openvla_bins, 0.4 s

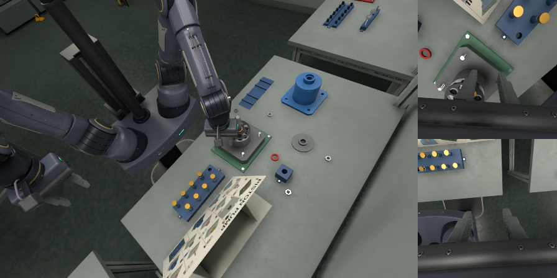R -345 138 527, 20 50 84, -65 71 -27, 50. L 62 10 783, 20 50 84, -97 -1 24, 33. Base. Camera 1649, -19 -50 -84

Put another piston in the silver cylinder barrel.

128 129 128 128 128 128 116 101 188 131 125 121 117 77 128 128 128
